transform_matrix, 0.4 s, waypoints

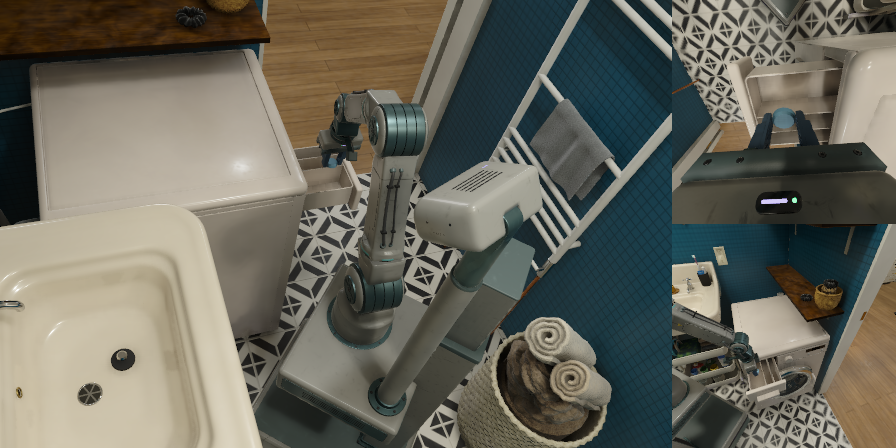R 326 -354 857, 10 -9 -99, 71 71 0, 33. Camera 19 724 2016, 14 -60 -79, -89 -43 17
matrix: -0.701 0.706 0.098 0.326 0.700 0.708 -0.093 -0.354 -0.135 0.003 -0.991 0.857; gripper: 0.033

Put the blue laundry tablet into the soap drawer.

matrix: -0.702 0.705 0.101 0.323 0.697 0.709 -0.103 -0.355 -0.144 -0.002 -0.990 0.783; gripper: 0.030
